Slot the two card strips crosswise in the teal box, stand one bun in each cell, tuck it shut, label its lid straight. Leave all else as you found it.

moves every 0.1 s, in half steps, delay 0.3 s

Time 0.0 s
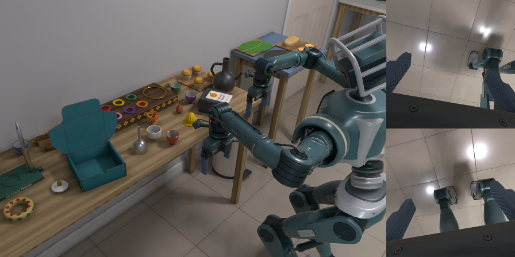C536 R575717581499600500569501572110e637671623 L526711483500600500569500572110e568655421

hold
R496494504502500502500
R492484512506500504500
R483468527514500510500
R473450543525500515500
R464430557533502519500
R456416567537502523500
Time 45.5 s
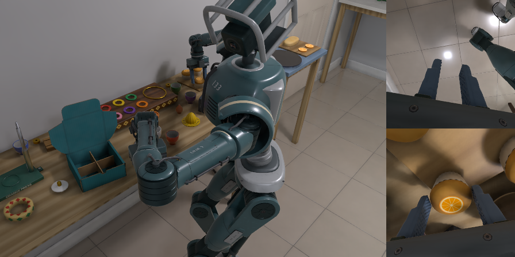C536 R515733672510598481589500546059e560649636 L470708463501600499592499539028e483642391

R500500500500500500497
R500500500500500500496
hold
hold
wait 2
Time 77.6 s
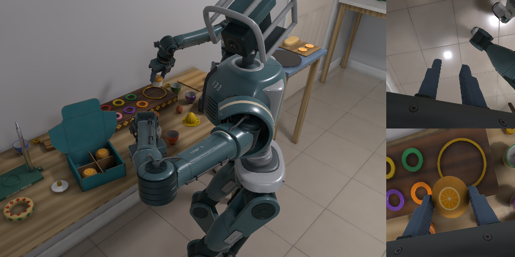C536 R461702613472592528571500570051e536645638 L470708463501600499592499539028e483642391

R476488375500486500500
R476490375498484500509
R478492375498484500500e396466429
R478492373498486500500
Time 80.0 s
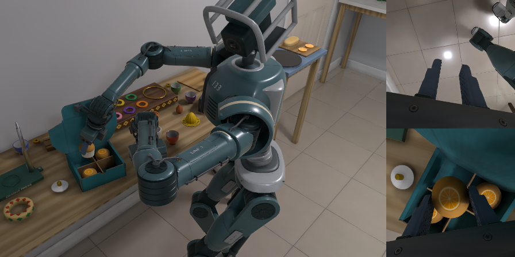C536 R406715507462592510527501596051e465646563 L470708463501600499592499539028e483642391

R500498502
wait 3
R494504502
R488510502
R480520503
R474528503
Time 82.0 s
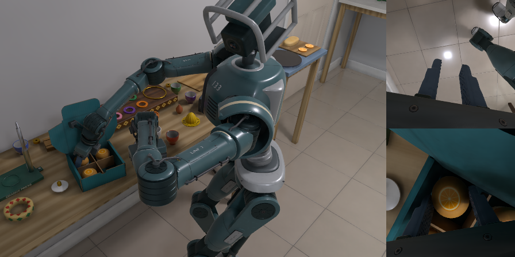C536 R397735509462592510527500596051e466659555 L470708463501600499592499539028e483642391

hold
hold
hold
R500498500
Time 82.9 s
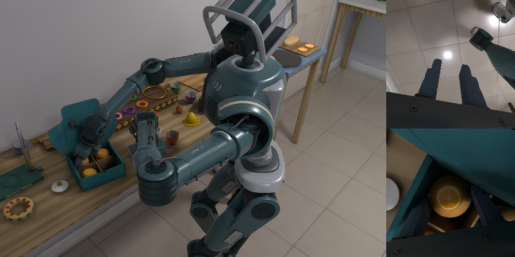C536 R398733509461592510527500596059e466658556 L470708463501600499592499539028e483642391

R548432504498506498500
R566432514498510496500
R583436529496514496500
R594442545494518494511
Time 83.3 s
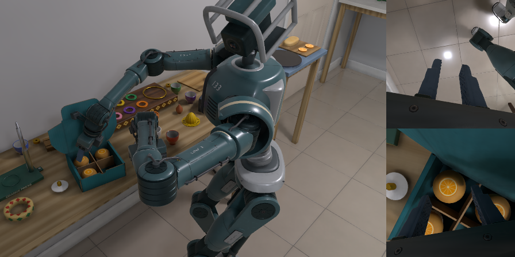C536 R404720509462592510529501596059e465649563 L470708463501600499592499539028e483642391

R596450561492520494500
R592456573492522492500
R585464587492522492500
R577470598492522492500
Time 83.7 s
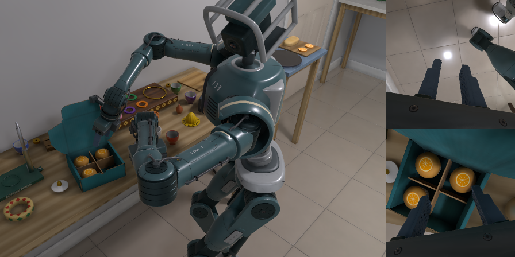C536 R423708517466593510540505592070e468639580 L470708463501600499592499539028e483642391

R569476604492522492500e555482604
R564480610494522492500
R560486616494522492500
R554492618492524492500
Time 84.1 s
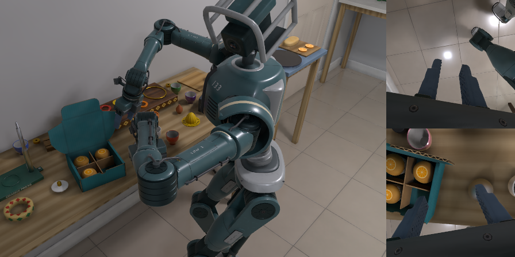C536 R441701536471595508554509584070e478634602 L470708463501600499592499539028e483642391

R550496620492522492500
R546498621492522492500
R544502621494522492500
R542504623494522492500
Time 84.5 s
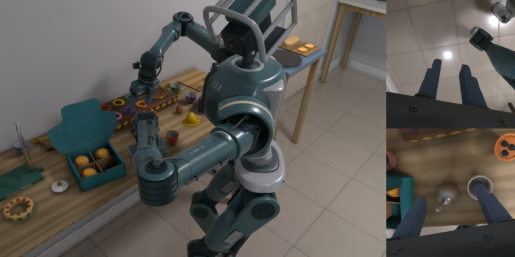C536 R453698560477597506567512573070e498636624 L470708463501600499592499539028e483642391

R542506623492522492500
R542506621492522494500
R542510621494522494500
R542512619494522492500
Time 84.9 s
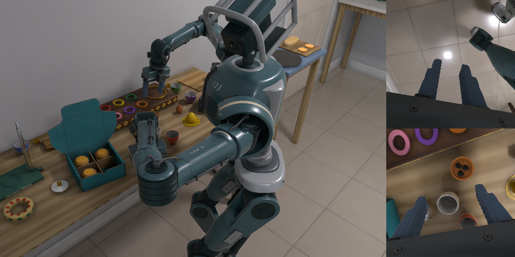C536 R464699586482598503578513561070e527643637 L470708463501600499592499539028e483642391

R542512619492522492500
R542512619492522494500e586528491
R544516617492522494500e574528490
R546518615492522494500e560520488
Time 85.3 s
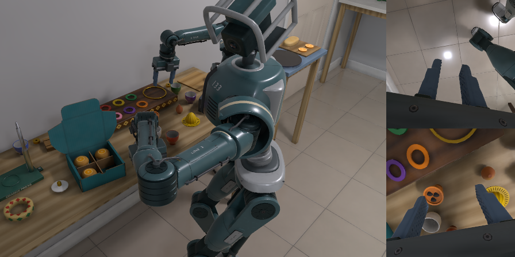C536 R473701611487599499588512546070e551649638 L470708463501600499592499539028e483642391

R550518614494522492500e546514489
R550516612494520494500e538512489
R554520612494520494500e528508491
R558522610492522494500e520506493
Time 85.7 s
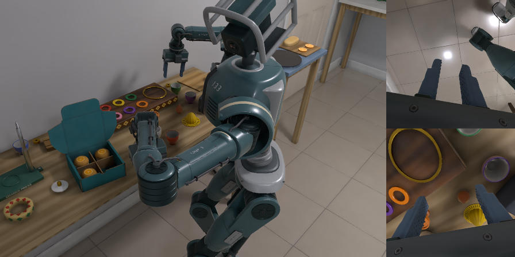C536 R484705636490599494595511531070e564654635 L470708463501600499592499539028e483642391

R561522606492522494500e512508496
R565522602492522494500
R571522600494522494500
R577522596494522494500
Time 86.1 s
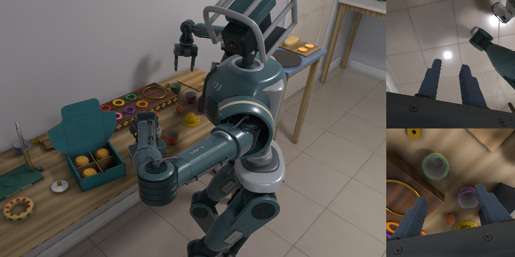C536 R498709659493599489598509515070e569655633 L470708463501600499592499539028e483642391

R583522589494520492500e492500502
R585522581494520492500e486500504
R580520569494520494500e484498505
R574516556494516496500e482498505
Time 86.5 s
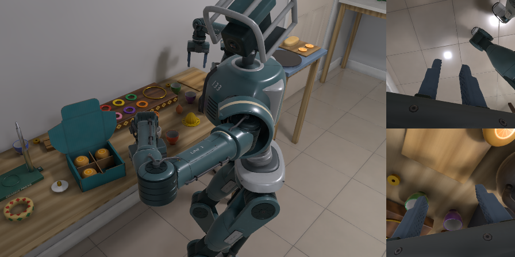C536 R516714679495599484600505499070e569655634 L470708463501600499592499539028e483642391

R553512538496510496500
R531506523500506496500
R514502512502504498500
hold
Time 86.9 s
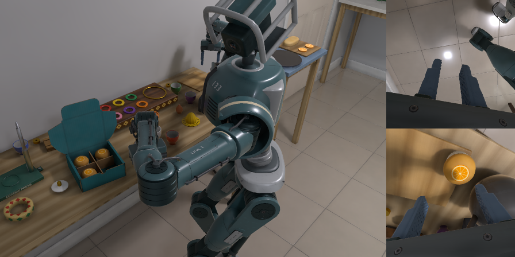C536 R532718691496598479599501487070e565655635 L470708463501600499592499539028e483642391

R500500500500500500500
hold
R498502500
R498508498
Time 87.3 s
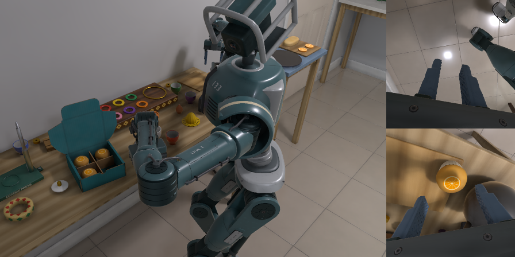C536 R534718692496598480599501485070e565655635 L470708463501600499592499539028e483642391

R500516498
R502528496
R502538494
R502546492
R502548494e496518498
